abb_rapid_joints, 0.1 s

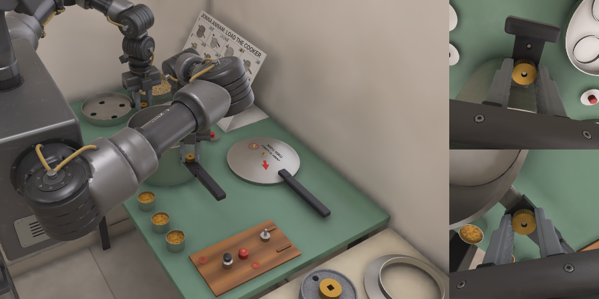R joints 100 -12 -109 84 -70 11 -55, 467 71 136, 0 0 -100, 88 -47 0, 25. L joints 106 52 -120 114 -71 2 60, 460 374 136, 0 0 -100, 100 0 0, 26. Torso joints 746. Base. Camera -13 -851 988, 42 66 -62, 85 -52 3
T_ROB_R: MoveAbsJ [99.5,-12.1,-109.0,84.0,-70.2,11.4,-55.5], vmax, fine, tool0;
T_ROB_R: g_MoveTo 25.5;
T_ROB_L: MoveAbsJ [106.3,52.3,-119.9,114.2,-70.8,2.0,59.6], vmax, fine, tool0;
T_ROB_L: g_MoveTo 25.9;
Set_torso [746.1];
Set_base [0.0,0.0,0.0];

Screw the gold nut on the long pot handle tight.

T_ROB_R: MoveAbsJ [98.6,-11.7,-107.6,83.8,-71.7,10.5,-27.4], vmax, fine, tool0;
T_ROB_R: g_MoveTo 19.6;
T_ROB_L: MoveAbsJ [107.2,51.6,-121.5,114.1,-70.0,2.3,31.2], vmax, fine, tool0;
T_ROB_L: g_MoveTo 19.9;
Set_base [-0.1,0.0,0.0];
